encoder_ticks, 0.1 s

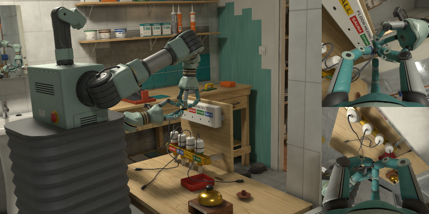R joints 113 15 -122 73 -80 89 -70, 566 -92 300, -8 5 -100, -1 -100 -5, 7, tips 0 -15 134, 5 3 128, -12 7 132. L joints 52 14 -89 119 -11 -98 -61, 525 -74 299, 95 -31 9, -3 17 98, 25, tips 0 21 147, 18 -10 147, -18 -10 147. Torso joints 448. Base. Camera -637 -1254 662, 65 73 -20, 74 -67 -6
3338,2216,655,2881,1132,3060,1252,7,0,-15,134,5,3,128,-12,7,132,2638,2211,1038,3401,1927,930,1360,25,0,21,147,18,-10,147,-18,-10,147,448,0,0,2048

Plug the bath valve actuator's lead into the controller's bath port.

3334,2215,655,2872,1138,3068,1240,0,0,-9,130,5,3,128,-9,0,129,2638,2211,1038,3401,1927,929,1359,25,0,21,147,18,-10,147,-18,-10,147,448,0,0,2048
